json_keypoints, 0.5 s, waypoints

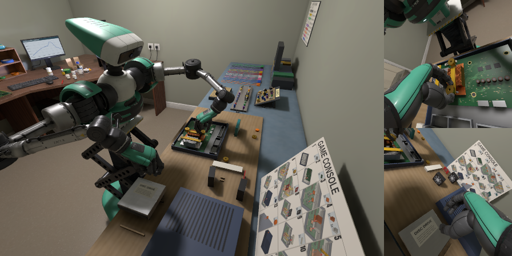R 398 -325 163, 0 0 -100, 91 42 0, 32, tips 15 23 125, 23 71 126, 6 70 126, -10 40 66, -22 39 60. L 469 89 80, 1 -1 -100, 91 41 0, 16, tips 14 -31 124, 24 -62 125, 6 -62 126, -10 -42 56, -22 -42 51. Base. Camera 698 -702 644, -29 78 -55, 94 34 -1
{"right": {"points": [397.3, -324.5, 283.1, 374.1, -335.3, 163.0, 421.5, -313.7, 163.2], "thumb": [15.2, 23.3, 124.6], "index": [23.3, 70.7, 125.9], "middle": [5.8, 70.1, 125.5], "ring": [-9.9, 40.1, 66.4], "little": [-21.6, 38.8, 59.6]}, "left": {"points": [468.0, 90.8, 199.9, 485.5, 96.6, 79.9, 452.5, 81.7, 79.9], "thumb": [13.9, -30.6, 123.9], "index": [23.8, -61.6, 125.2], "middle": [5.9, -62.2, 125.5], "ring": [-10.1, -42.4, 56.2], "little": [-21.8, -41.6, 51.0]}, "base": [0.0, 0.0, 0.000]}

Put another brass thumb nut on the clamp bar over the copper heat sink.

{"right": {"points": [397.5, -323.8, 283.2, 374.4, -334.5, 163.1, 421.4, -313.0, 163.3], "thumb": [15.4, 23.4, 124.6], "index": [23.3, 70.6, 125.9], "middle": [5.8, 70.2, 125.5], "ring": [-9.9, 40.0, 65.9], "little": [-21.4, 38.7, 59.7]}, "left": {"points": [469.1, 90.5, 198.7, 488.5, 95.1, 78.7, 450.0, 84.7, 78.7], "thumb": [14.4, -29.2, 124.1], "index": [23.9, -64.2, 125.5], "middle": [5.8, -64.4, 125.8], "ring": [-10.6, -41.9, 56.7], "little": [-21.1, -40.8, 51.7]}, "base": [0.1, 0.0, 0.000]}
